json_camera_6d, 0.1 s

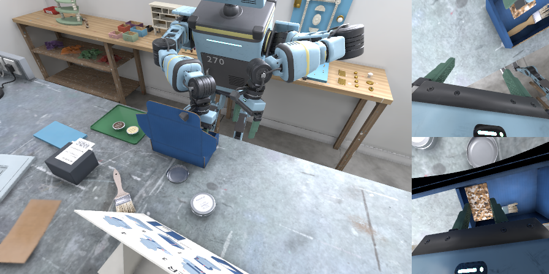R -31 8 868, -9 83 56, -92 -29 28, 44. L 138 -40 855, -16 83 53, -38 -55 74, 110. Base. Camera 698, 2 -73 -69
{"right": {"position": [-0.031, 0.008, 0.868], "rotation": [-0.390, 0.487, -0.781, -0.917, -0.285, 0.280], "gripper": 0.044}, "left": {"position": [0.138, -0.040, 0.855], "rotation": [-0.911, 0.085, -0.403, -0.380, -0.551, 0.743], "gripper": 0.110}, "base": [0.000, 0.000, 0.000]}

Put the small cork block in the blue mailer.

{"right": {"position": [-0.033, 0.036, 0.897], "rotation": [-0.390, 0.488, -0.781, -0.917, -0.285, 0.280], "gripper": 0.034}, "left": {"position": [0.137, -0.039, 0.856], "rotation": [-0.911, 0.086, -0.403, -0.380, -0.551, 0.743], "gripper": 0.110}, "base": [0.000, 0.000, 0.000]}
